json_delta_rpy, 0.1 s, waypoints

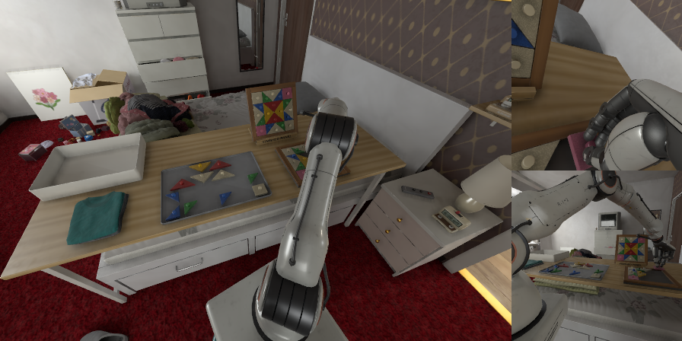R 592 -633 73, 3 -3 -100, 53 -85 4, 6, tips 21 52 177, 34 80 178, 9 79 179, -14 59 85, -31 57 77. Base. Camera 11 113 728, 60 -35 -72, -50 -86 0

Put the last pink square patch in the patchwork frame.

{"arm": {"position": {"x": 0.3, "y": 2.4, "z": -15.1}, "grip": 0.00, "thumb": {"thumb_x": 0.0, "thumb_y": 4.6, "thumb_z": -1.2}, "index": {"index_x": 0.2, "index_y": -1.7, "index_z": -0.5}, "middle": {"middle_x": -0.9, "middle_y": -3.3, "middle_z": -1.5}, "ring": {"ring_x": 0.2, "ring_y": -0.2, "ring_z": -0.8}, "little": {"little_x": 1.2, "little_y": -0.2, "little_z": -0.8}}, "base": {"forward": -0.4, "left": 0.2, "turn_left": 0.0}}
